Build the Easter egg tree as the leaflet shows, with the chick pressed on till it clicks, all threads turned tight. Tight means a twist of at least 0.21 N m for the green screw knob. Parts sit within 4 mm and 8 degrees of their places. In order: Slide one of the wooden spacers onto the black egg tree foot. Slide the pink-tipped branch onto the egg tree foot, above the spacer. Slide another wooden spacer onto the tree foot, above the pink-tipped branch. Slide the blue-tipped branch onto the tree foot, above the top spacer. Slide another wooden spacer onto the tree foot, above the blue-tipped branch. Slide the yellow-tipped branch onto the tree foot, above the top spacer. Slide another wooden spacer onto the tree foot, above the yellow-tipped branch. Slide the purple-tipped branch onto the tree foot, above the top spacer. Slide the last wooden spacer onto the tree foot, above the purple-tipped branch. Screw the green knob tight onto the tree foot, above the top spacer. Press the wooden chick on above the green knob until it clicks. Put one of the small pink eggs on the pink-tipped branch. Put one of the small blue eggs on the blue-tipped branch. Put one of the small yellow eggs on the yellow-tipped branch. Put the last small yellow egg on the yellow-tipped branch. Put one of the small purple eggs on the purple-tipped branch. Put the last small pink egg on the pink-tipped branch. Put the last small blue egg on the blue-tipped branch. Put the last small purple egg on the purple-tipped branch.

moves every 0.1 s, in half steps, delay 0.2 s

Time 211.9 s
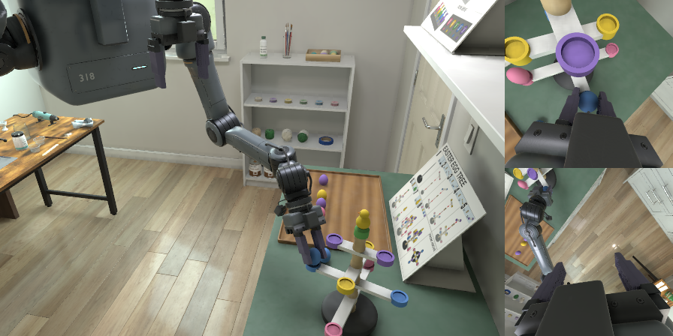C529 R463559451500600500424500435094e392468421 L539672434527582449412500453035e476622536

hold
hold
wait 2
L498492505
L495482510
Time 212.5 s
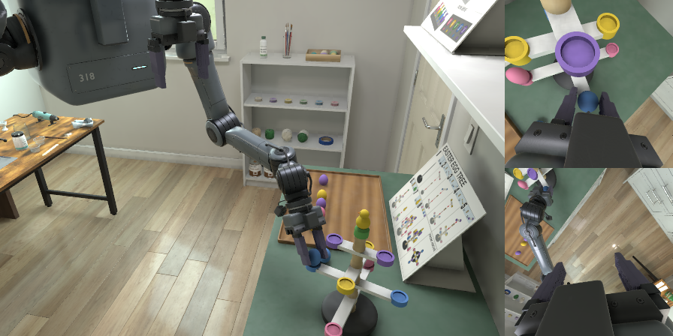C529 R463559451500600500424500435094e392468421 L539672434527582449412500453043e476622536

L491474523
L490468536502496499507
L497476555503492501500
L507488568501488502500
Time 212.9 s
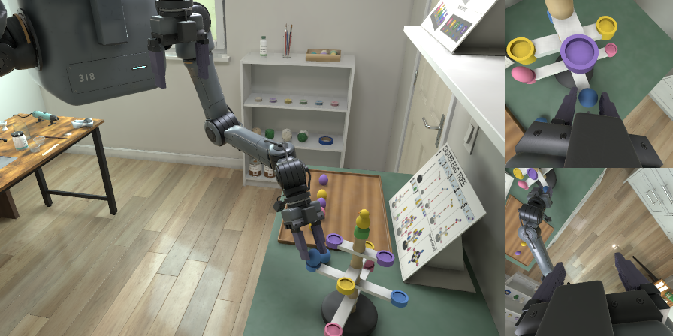C529 R463559451500600500424500435094e392468421 L538667438527582449412500453043e473623539

L515504584503484501500
L519516595505480502500
L523520600503478503500
L526522601503478503500
